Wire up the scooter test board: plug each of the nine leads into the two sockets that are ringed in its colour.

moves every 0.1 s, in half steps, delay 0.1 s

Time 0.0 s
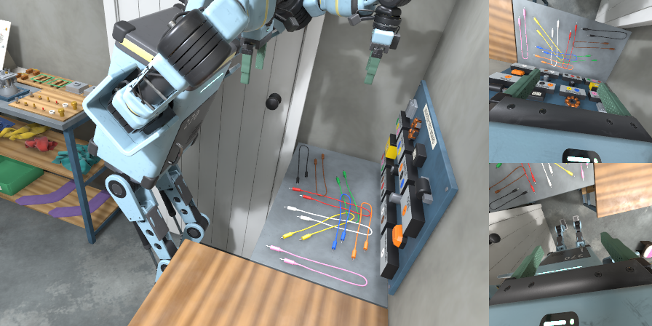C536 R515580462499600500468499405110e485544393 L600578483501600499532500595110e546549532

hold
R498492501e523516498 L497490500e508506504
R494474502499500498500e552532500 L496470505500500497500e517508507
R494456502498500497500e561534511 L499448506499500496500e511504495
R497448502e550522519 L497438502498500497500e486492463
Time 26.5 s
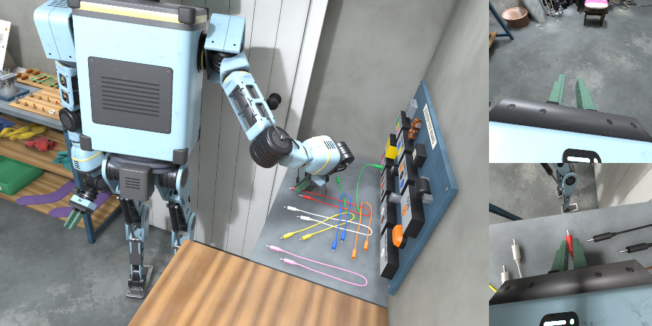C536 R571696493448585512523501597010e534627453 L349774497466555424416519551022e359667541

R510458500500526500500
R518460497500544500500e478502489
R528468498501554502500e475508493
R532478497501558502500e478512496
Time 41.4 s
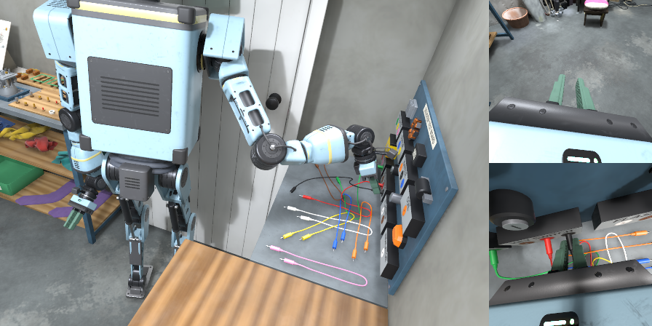C536 R635676472549585482468498405010e535637462 L348774497466555424416519551022e359667541

R527500490
R504504499499500498500
hold
R503504498499500498500
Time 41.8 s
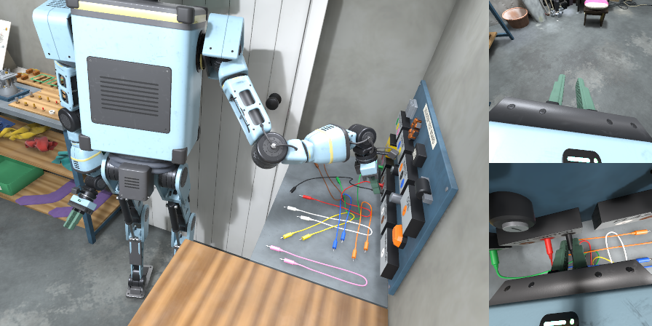C536 R635676472548586482468498405010e535637462 L349774497466555424416519551022e359667541

R505504497
hold
R503504498
R500504500
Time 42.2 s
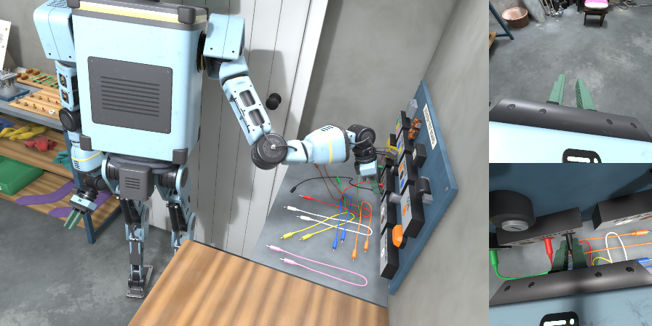C536 R635676472548586482468498405010e535637462 L349774497466555424416519551022e359667541

R497504500
hold
hold
R497504500501500502512
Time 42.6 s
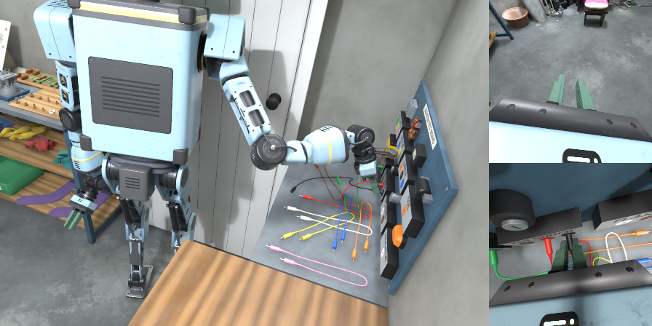C536 R635676472549585482468498405010e535637462 L349774497466555424416519551022e359667541

hold
hold
hold
R497494502
R488480504
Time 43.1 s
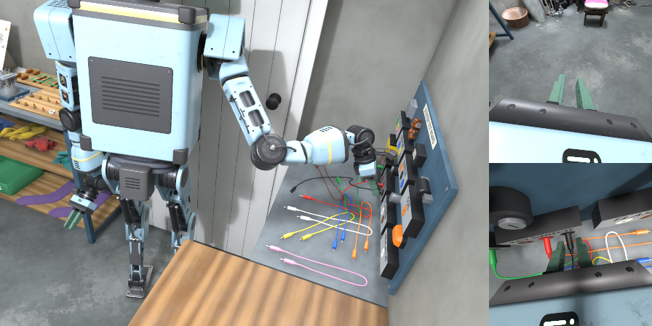C536 R634676472548586482468498405022e535638462 L349774497466555424416519551022e359667541

R477468502500502500500
R459458490500510500500
R443462472501522502540
R438484441501538502540
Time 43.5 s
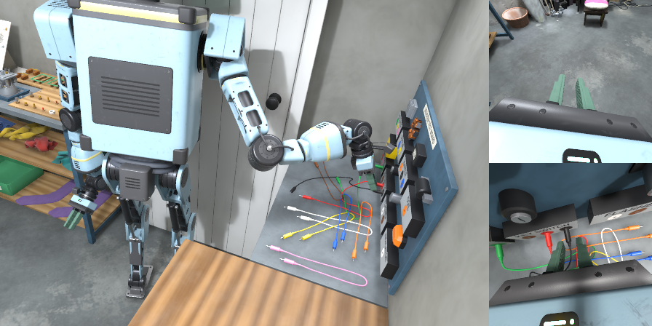C536 R628669471547586480463499407023e529637458 L349774497466555424416519551022e359667541

R438512416500552503540
R442534404500556503540
R448546402501554502500
R452558401501554502500
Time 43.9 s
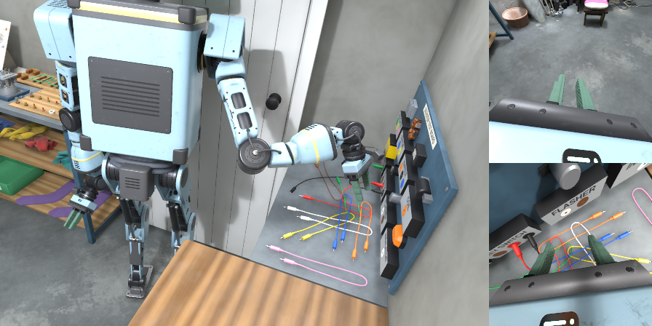C536 R614672453535587464431498428079e521641458 L349774497466555424416519551022e359667541

R463558406500554500500e491512509
R482548412499554498500e517504510
R501536426499546498500e534496510
R511530453500530500500
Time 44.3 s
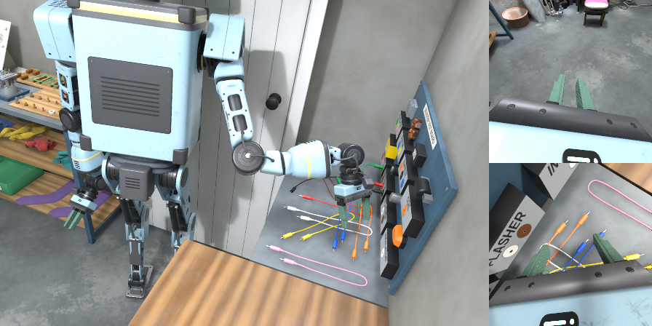C536 R608683433518586453408498461083e523643460 L349774497466555424416519551022e360667540

R510522476498514501500
R507510493498504501500
hold
hold
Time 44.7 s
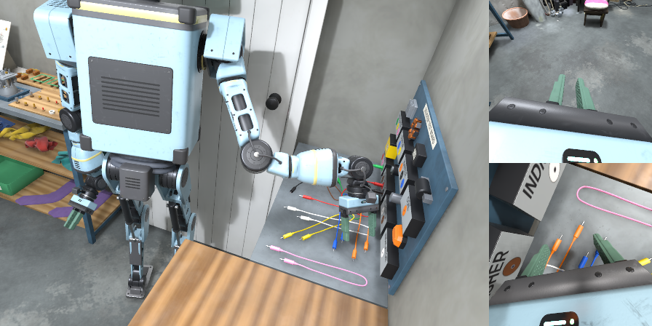C536 R610687428513586451404498471083e526642461 L349774497466555424416519551022e360667540

R500500500
R503500500499498498460
R514502502495490496500
R525506504489482495500
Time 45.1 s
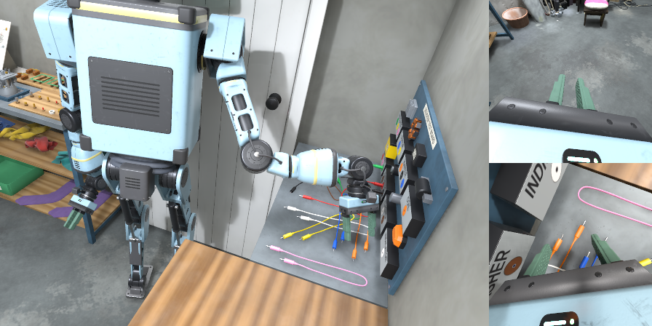C536 R611688428516585450405498467062e526642461 L349774497466555424416519551022e360667540

R530514504487474495500
R528522502487474492500
R524534500492484496500
R520540498496494498500
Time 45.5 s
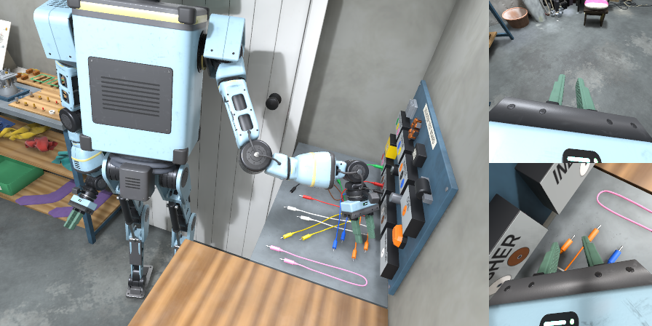C536 R617693429527580447412499453043e526643462 L349774497466555424416519551022e360667540

R516532498
R507522500
R500510500
R500502500
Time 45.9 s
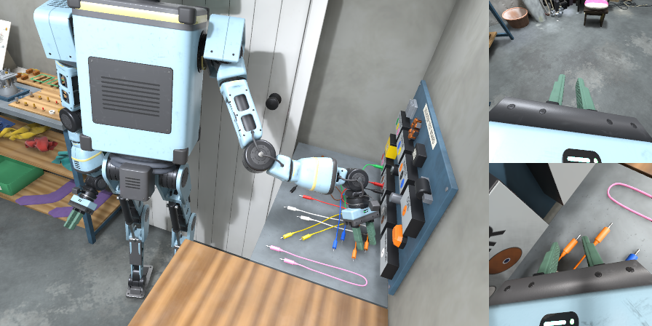C536 R619698429528580446412499452043e528644464 L349774497466555424416519551022e360667540

hold
R500500500501500502460
R500500500500500500460
R500500500500500500460
